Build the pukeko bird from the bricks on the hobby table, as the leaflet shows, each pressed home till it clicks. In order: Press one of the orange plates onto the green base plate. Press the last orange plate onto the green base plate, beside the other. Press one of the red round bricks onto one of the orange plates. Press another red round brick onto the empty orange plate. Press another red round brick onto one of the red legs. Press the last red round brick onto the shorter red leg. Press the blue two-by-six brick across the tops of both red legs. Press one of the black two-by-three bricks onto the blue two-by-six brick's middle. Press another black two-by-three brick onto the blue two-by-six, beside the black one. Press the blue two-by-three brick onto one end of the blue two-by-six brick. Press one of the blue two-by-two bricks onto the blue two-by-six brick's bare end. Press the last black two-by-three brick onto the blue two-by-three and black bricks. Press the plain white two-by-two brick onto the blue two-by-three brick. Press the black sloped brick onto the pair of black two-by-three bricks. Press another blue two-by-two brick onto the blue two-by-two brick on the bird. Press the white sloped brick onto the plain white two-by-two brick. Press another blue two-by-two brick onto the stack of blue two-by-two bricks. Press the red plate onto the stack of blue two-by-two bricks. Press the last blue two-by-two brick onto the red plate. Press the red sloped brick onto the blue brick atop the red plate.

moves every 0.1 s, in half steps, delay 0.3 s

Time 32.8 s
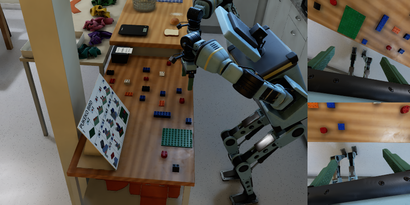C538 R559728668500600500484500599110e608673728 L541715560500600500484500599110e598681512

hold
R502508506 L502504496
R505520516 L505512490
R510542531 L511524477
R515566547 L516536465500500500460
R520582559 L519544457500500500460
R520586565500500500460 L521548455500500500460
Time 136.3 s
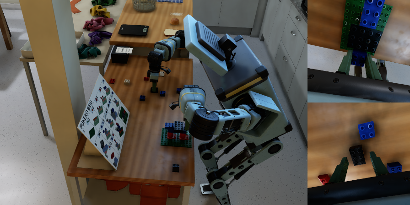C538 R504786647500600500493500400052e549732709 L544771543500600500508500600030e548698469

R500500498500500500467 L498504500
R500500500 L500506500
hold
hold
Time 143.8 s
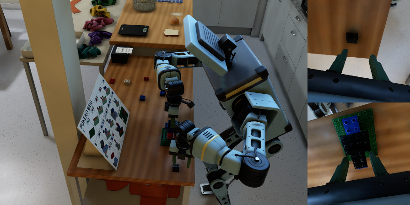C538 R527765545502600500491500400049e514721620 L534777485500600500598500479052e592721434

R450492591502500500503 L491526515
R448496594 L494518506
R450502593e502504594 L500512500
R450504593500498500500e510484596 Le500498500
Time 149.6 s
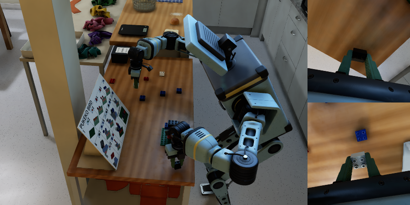C538 R480769626500600500491500400030e526724686 L530784490500600500592500539030e585722436

R546480401 L506488494500456500500
R546480401 L506488494500454500500
R546484403e475484429 L506490494500454500500
R546484399e477482421 L505490492500454500500
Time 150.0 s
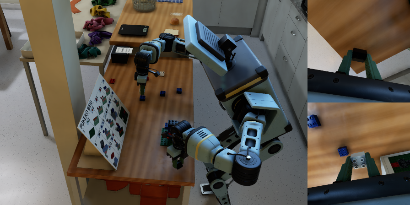C538 R490764604500600500491500400030e519721674 L531781489500600500574500568030e587721436

R546484399e481482419 L507490491500456500500
R546488401 L507490491500454500500
R546486401 L506488494500454500500e510494499
R546490399 L504492496500456500500e510492497
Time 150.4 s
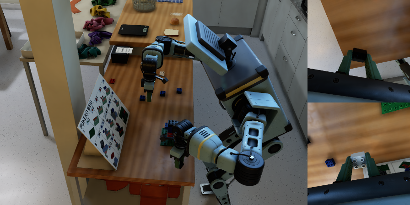C538 R500761583501600501491501400030e514718657 L533780488500600500547500588030e589721435

R546492399 L504494496500462500500
R546498403 L504496496500470500500
R541510415 L500498498500484500500
R532524432e510502435 L500500500
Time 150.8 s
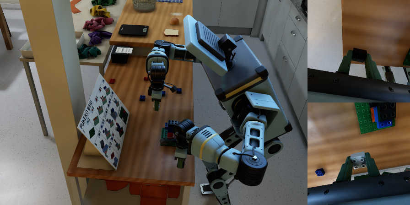C538 R508759564501600501491501400030e512716642 L534778486500600500519500598030e590720435

R517530461
R505528488
R500520502
hold
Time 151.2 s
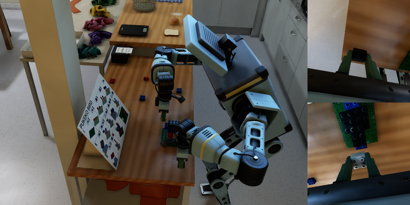C538 R516761547501600501491501400030e514716624 L534777486500600500509500600030e591720435

R500500500
hold
hold
R504504496
R508508493
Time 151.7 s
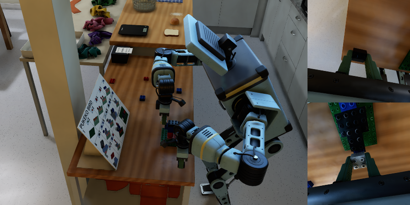C538 R517765547501600500491501400030e514718623 L534777486500600500509500600030e591720435

R508510493
R506508496
R506506500
R504504500
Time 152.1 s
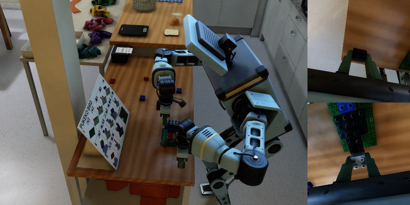C538 R518766546501600501491501400030e514718622 L534777486500600500509500600030e591720435

R502504500
R500506500
hold
hold
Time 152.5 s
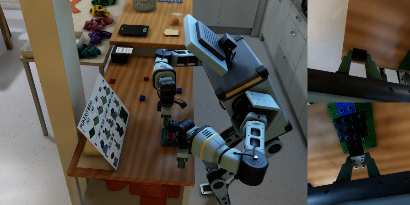C538 R518767546501600501491501400030e514719622 L534777486500600500509500600030e591720435

R500510500
R500516498
R500514498
hold
R500508500
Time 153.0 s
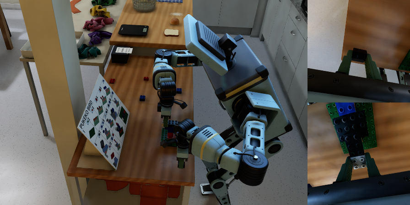C538 R518768546501600501491501400030e514719622 L534777486500600500509500600030e591720435

R500502500
hold
R500500500
hold
hold
R500500498498500500519
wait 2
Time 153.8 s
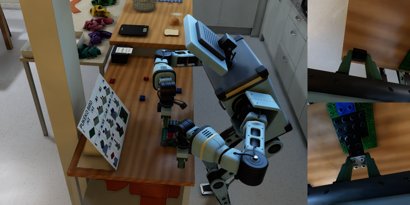C538 R518768546501600501491501400030e514719622 L534777486500600500509500600030e591720435

hold
R500492500 L500498504
R500478500 L501494512
R499462514 L502486526
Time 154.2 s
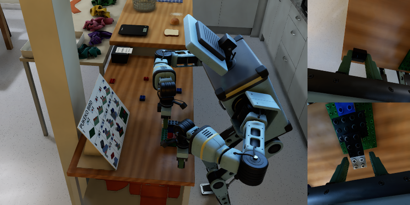C538 R518768545501600500491500400049e514720622 L534777486500600500509500600030e591720435

R498452538 L503478542
R498458566 L504472554500498500500
R498478592 L506470560
R497498602500500498503e494496599 L504470560
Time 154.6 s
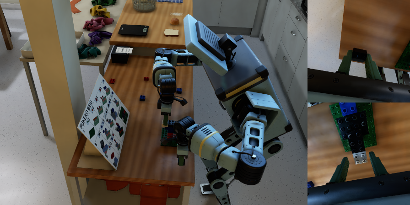C538 R518761549501600500491500400049e514716625 L534774491500600500509500600030e587718436

R497508606 L504470562
R499514604502498500500 L506472562
R499518604 L504472562e452470531
R499520602 L504474562e454466533
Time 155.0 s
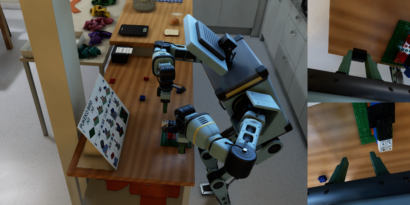C538 R518758567501600499491500400052e513715640 L535769503500600500508500600030e580715439

R499522604 L504474562
R497524602e537514604 L504476562
R497526602500498500500 L504478562
R499528600 L504480564
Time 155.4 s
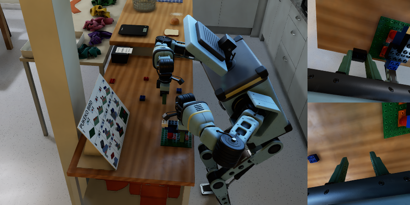C538 R518762589500600500492500400052e515719662 L536763516500600500508500600030e569709445

R499532600 L506484566
R499534600 L506490566
R498536598 L504500564
R498540592 L503516552502500498500
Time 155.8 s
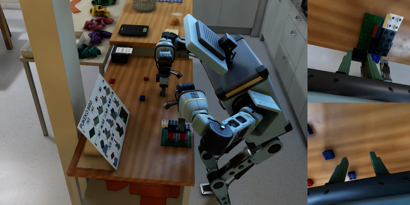C538 R517769614500600499493499400052e528724690 L537758532500600500508500600030e557701457

R499544580502498500500 L502534532
R500542556 L501540514e487512513
R500534528e525508520 L500532504
R501522508e509500507 L500516500
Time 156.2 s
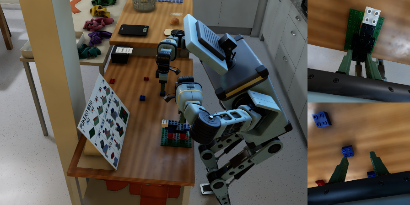C538 R517776632500600499493499400052e540728703 L538759542501600500508499600030e550700465

hold
L500502498
hold
hold
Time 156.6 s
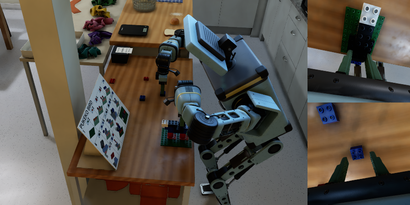C538 R517783637500600500493500400052e547730708 L538765543501600501509499600030e548702467

R500518504500502500500 L496504502
R500534506500504500500 L492510505
R500536506500504500500 L492510503
R500528502500502500460 L494508500
R500516500500500500460 L496506500
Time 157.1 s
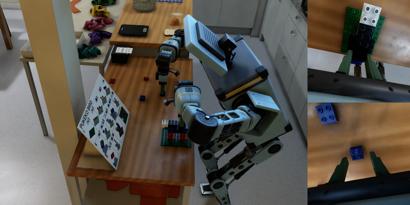C538 R517784637500600500493500400052e547730708 L538765543501600501508499600030e548702467

R500506500500500500460 L496506500
R500500500500500500469 L498504500
L500504500
L500504500
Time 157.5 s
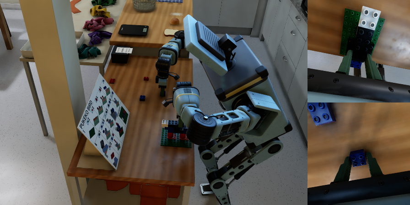C538 R517790638500600500491500400031e547733708 L536767544501600501509499600030e547704468

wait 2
L500512500
L500520500
L500520500
L500518500500500500500
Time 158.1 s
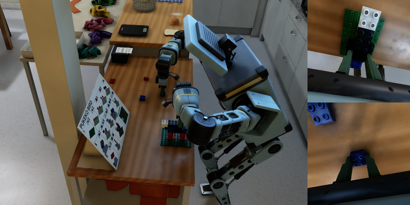C538 R517790638500600500491500400030e547733708 L536768544501600501509499600030e547704468

L500510500
L500502500
R498500500 L500500500
hold
hold
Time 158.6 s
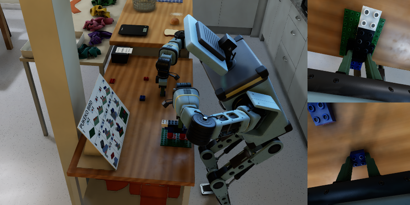C538 R517790638500600500491500400030e547733708 L536769544500600501509499600030e546704468

hold
L500500500500500500519
hold
hold
hold
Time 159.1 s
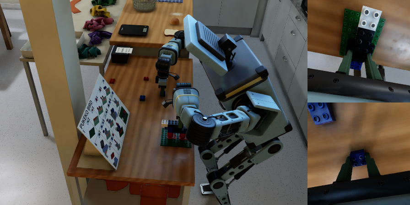C538 R517790638500600500491500400030e547733708 L536769544500600501509499600030e546704468

R500492500 L500494500
R500476498 L500484500
R505458482 L500470496
R515444453 L501456486500498500500
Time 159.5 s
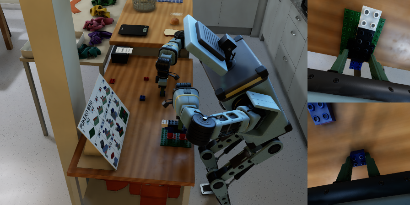C538 R517790638500600500491500400030e547733708 L536769544501600501509499600049e546704468

R521442426500500500500e441478452 L504458468500496500500
R526448408e428478437 L506474445500496500500
R532458400e423480421 L510494433500496500503
R531464398e424482409 L509506429500494500500
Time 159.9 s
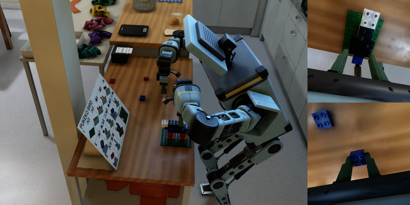C538 R519779629500600500491500400030e540729703 L536760541500600500507500600049e550701465

R531468396e432480402 L509514429500494500500e558518444
R531470396e439476396 L509518429498494500500
R531472396498500500500 L510520431498494500500
R533476396 L508522431500494500500
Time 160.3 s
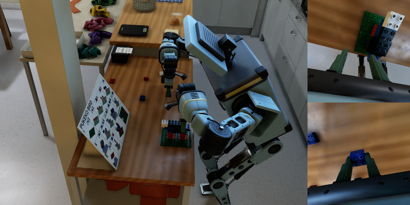C538 R525771610500600501491501400030e528726689 L538760528500600501504499600052e559703455

R533478396 L508524431500496500500
R533476394e475474385 L508524433500496500500
R531478394e486472381 L510526433500494500500
R531482396e495478388 L510524433498494500500
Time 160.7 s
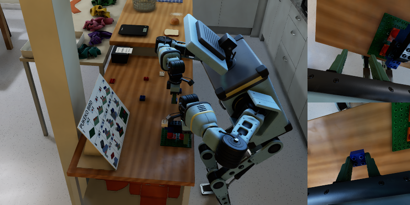C538 R532766588500600500491500400030e516721665 L540765513500600501500499600052e571708444

R533482396 L508524433498494500500
R533486396 L508528435500494500500
R532492402 L508528437500494500500
R526504412 L506526441500494500500
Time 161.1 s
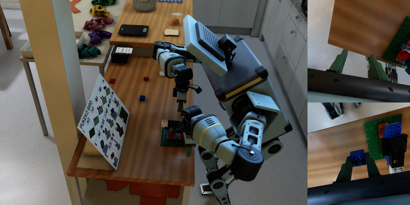C538 R539761565501600501491501400030e512716640 L542770498500600500496500600052e586716437

R518516441 L505520454
R508524473e506508476 L504512470498496500500
R500522496e500506498 L501506486
hold
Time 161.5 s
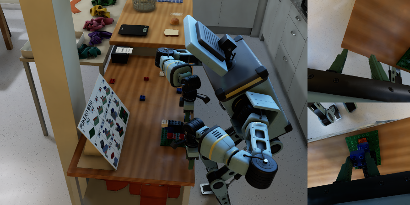C538 R546761544501600501491501400030e517715615 L544776484500600501491499600052e601722433

hold
L500500500
hold
R498504498
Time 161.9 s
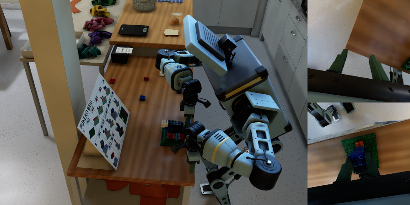C538 R546764544501600500491500400030e517715615 L544777482500600500490501599052e602723432

R496510496
R494512496
R496510498
R496506500
R498504500
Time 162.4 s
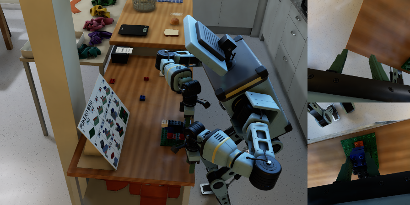C538 R545765543501600500491500400030e517716615 L544777482500600499490501599052e602723432

R498506500
R500506500
hold
R500504500
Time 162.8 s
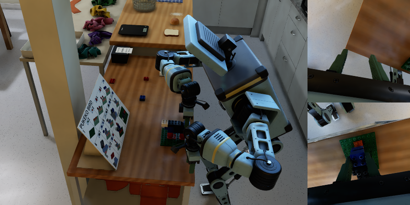C538 R545767543501600500491500400030e516717615 L544777482500600499490501599052e602723432

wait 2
R500514500
R500520500
R500520500
R500518500
R500510500
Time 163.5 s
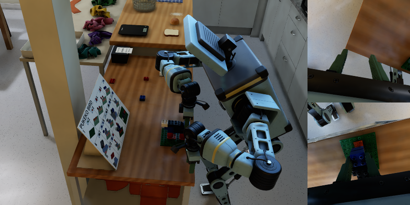C538 R545768543501600500491500400030e516718615 L544777482500600499490501600052e602723432

R500502500
R500500500
hold
hold
R500500500500500498519
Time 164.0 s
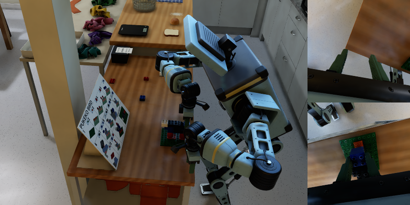C538 R545768543501600500491500400030e516718615 L544777482500600499490501600052e602723432

hold
hold
hold
R500492500 L496496506
R500478500 L491488517
